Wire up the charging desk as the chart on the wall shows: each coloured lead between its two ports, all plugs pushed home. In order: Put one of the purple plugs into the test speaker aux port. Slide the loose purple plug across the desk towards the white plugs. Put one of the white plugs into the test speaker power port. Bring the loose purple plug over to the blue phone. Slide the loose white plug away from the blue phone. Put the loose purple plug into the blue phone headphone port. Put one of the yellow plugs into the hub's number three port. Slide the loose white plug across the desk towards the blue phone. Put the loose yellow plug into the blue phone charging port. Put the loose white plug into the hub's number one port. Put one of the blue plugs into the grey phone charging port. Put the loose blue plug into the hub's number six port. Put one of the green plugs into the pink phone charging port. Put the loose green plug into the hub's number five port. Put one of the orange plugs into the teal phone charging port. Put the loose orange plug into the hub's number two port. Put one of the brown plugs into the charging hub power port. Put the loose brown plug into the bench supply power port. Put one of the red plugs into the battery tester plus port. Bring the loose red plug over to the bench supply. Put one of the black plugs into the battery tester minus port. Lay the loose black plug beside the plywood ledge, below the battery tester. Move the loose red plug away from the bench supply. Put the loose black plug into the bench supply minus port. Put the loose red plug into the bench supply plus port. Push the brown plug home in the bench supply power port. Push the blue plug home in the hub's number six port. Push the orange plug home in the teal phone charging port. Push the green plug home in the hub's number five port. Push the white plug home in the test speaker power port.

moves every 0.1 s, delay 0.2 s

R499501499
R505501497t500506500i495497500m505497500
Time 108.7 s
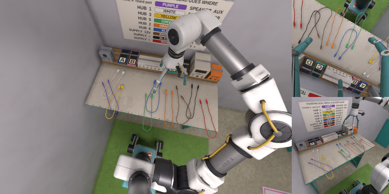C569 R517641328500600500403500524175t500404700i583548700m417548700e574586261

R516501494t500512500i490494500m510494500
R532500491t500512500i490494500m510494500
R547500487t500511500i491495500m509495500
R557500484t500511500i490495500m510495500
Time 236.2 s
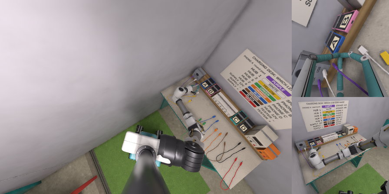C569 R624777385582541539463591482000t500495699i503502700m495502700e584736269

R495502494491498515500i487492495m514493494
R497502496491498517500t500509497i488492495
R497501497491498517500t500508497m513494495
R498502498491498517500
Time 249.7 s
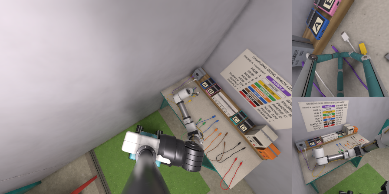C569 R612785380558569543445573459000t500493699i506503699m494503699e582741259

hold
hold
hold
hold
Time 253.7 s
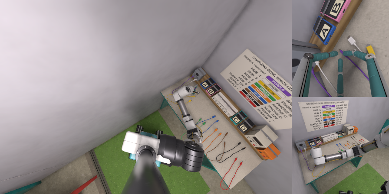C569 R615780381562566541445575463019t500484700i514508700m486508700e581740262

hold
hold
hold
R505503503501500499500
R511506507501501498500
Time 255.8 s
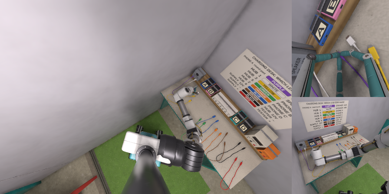C569 R619786384564564542446577465003t500493699i509501699m492501699e581740264

R498487498
R497483497
R495484497
R495489497
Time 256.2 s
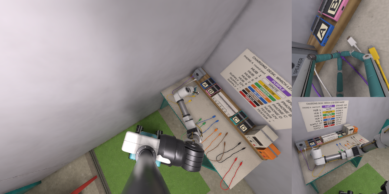C569 R618783383564565542446576465003t500494698i509503699m492502699e582740263

R496494498
hold
hold
hold
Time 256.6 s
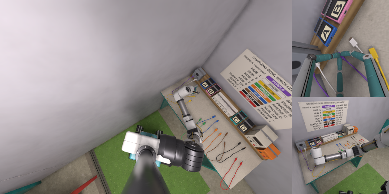C569 R617780383564565542446576465003t500494698i509503699m492502699e582740263

R499497500
R500494500
R501491501
R502489501
R503486502499500501500
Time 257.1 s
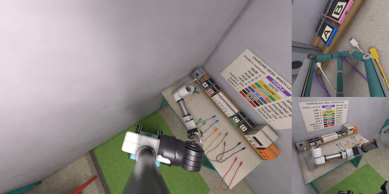C569 R617779383564565542446576465003t500494698i509503699m492502699e582739263

R505484503
R508483504499500502500
R512483506499501502500
R516486507498501502500
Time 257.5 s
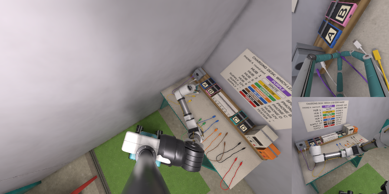C569 R619774384563566541445575464003t500494698i508503699m492502699e584738265

R518490508498501502500
R519494508t500498501i499501500m501502500
R518498508499500502500i499502500
R514499506
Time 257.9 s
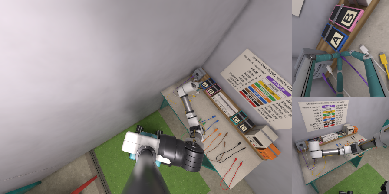C569 R625770386562568539443573463001t500494699i506503699m494503699e586735268

Ri500501501
hold
hold
R489500494501505499500t500498500i501500500m499501500
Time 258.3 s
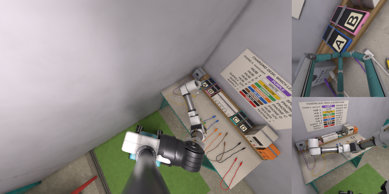C569 R629770388561569539442572463003t500492699i507505700m493504699e587734270

R479501490501511498500t500493500i506503499m494503500
R467503486501517497500t500492500i507504499m493504500
R462504485501520496500i505503500
R463506487501519496500
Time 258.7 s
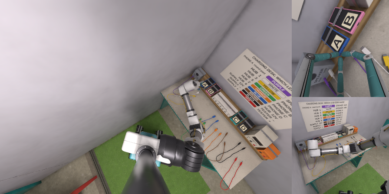C569 R624770385565568534440573469015t500486699i512507699m488507699e582736272

R468507490501516497500
R479506494501511498500
hold
hold
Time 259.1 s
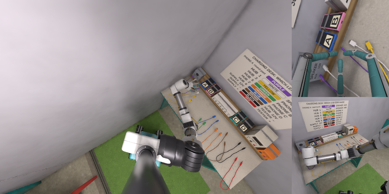C569 R614772381573565521437576482020t500484699i514508699m486508699e572738277

hold
hold
hold
R507506502
R516513504
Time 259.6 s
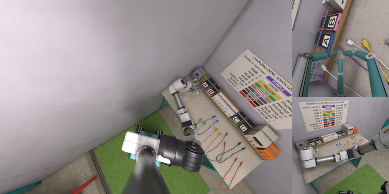C569 R613772380573565520437576483020t500484699i514508699m486508699e572738277

R527522507
R532527509
R528527508
R520524506500499500500
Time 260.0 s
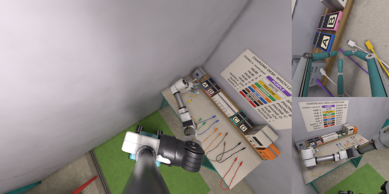C569 R621778383574565519437576483020t500484699i514508699m486508699e573737278

R510518503
R504512500t500502500i498498500m502499500
R500507499t500505500i496497500m504498500
R499505499i496498500
